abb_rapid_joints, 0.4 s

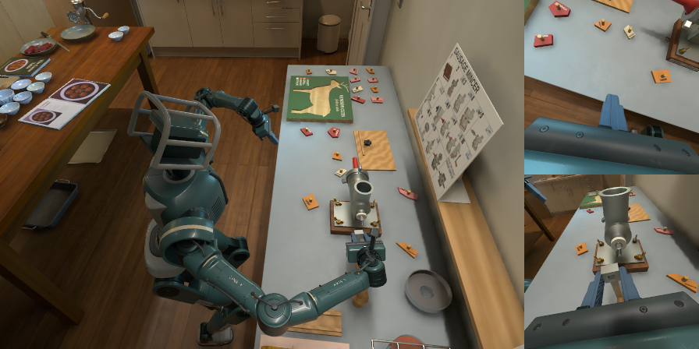R joints 89 51 -91 68 -31 63 -83, 591 -204 146, 18 86 -48, 98 -15 9, 28. L joints 91 82 -67 136 -95 86 47, 389 290 180, 49 -7 -87, -13 -99 0, 0. Torso joints 308. Base. Camera 229 -775 1118, 6 68 -73, 99 -14 -5
T_ROB_R: MoveAbsJ [88.6,50.6,-90.9,68.5,-31.4,63.2,-82.8], vmax, fine, tool0;
T_ROB_R: g_MoveTo 27.7;
T_ROB_L: MoveAbsJ [90.7,81.8,-67.2,135.8,-94.7,85.6,46.6], vmax, fine, tool0;
T_ROB_L: g_MoveTo 0.0;
Set_torso [308.2];
Set_base [0.0,0.0,0.0];

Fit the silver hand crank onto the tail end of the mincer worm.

T_ROB_R: MoveAbsJ [87.6,48.9,-92.4,64.8,-26.3,60.5,-80.5], vmax, fine, tool0;
T_ROB_R: g_MoveTo 0.4;
T_ROB_L: MoveAbsJ [90.7,81.9,-67.1,135.8,-94.6,85.6,46.6], vmax, fine, tool0;
T_ROB_L: g_MoveTo 0.2;
